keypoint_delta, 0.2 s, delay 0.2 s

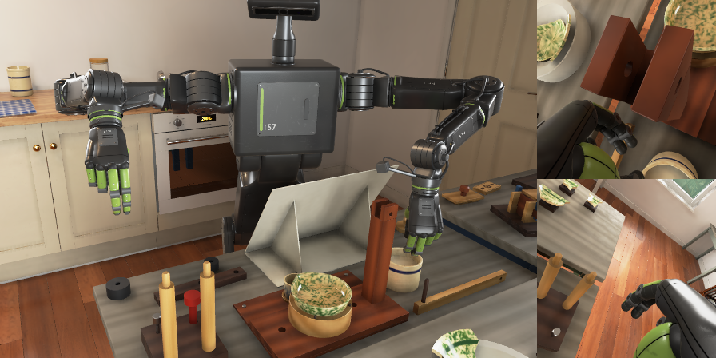R -277 384 836, -1 100 1, 31 1 -95, 72, tips 15 3 125, 24 90 126, 6 90 125, -10 40 66, -21 39 60. L 357 555 999, 3 89 45, 5 -46 89, 25, tips 15 -26 124, 23 -67 126, 6 -67 125, -10 -40 66, -21 -40 59. Base. Camera 1483, 1 37 93, 100 -3 0

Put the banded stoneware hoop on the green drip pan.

R500500499499500505502501496t500500500i500501500r500500500l501501499 L495536533526506485510499495t500500500m500500500r500500500l500500500
